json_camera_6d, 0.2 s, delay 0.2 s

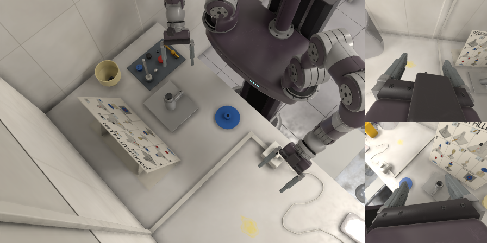R -15 -227 1325, 6 91 41, -100 5 4, 94. L 299 182 1146, -65 67 36, -60 -74 28, 94. Base. Camera 1506, -4 -32 -95
{"right": {"position": [-0.015, -0.227, 1.325], "rotation": [-0.010, 0.411, -0.912, -0.998, 0.053, 0.035], "gripper": 0.094}, "left": {"position": [0.299, 0.182, 1.146], "rotation": [-0.454, 0.032, -0.891, -0.605, -0.745, 0.282], "gripper": 0.094}, "base": [0.000, 0.000, 0.000]}

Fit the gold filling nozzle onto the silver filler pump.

{"right": {"position": [-0.049, -0.265, 1.411], "rotation": [0.106, 0.447, -0.888, -0.980, 0.198, -0.017], "gripper": 0.094}, "left": {"position": [0.298, 0.182, 1.146], "rotation": [-0.454, 0.031, -0.890, -0.605, -0.744, 0.283], "gripper": 0.094}, "base": [0.000, 0.000, 0.000]}
